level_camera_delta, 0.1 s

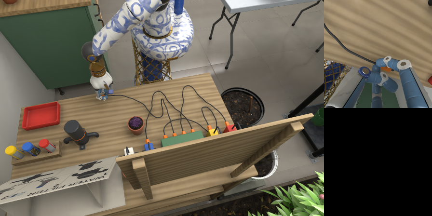R -257 765 536, -2 100 -7, -100 -3 -9, 12, tips 0 28 100, 7 0 139, -7 0 139. Base. Camera 818, 0 85 52, 100 0 0

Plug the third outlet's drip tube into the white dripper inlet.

R511468480496474502498t500500500i487499493m513499492 B500500500
